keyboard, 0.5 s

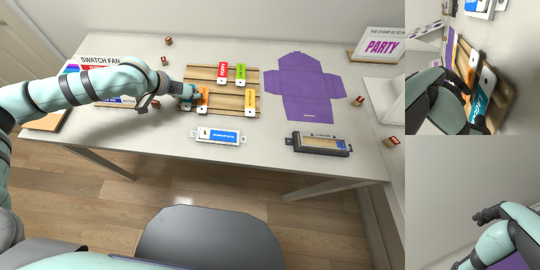R 196 107 282, -62 42 67, 72 -3 69, 81, tips 13 -10 103, 18 89 104, 3 90 105. L -60 441 367, 11 84 53, -99 4 15, 23, tips 13 -15 91, 13 -64 91, 5 -37 62. Base. Camera 459, -3 90 44, 100 3 0

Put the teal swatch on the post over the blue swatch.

L> d1 f3 w1
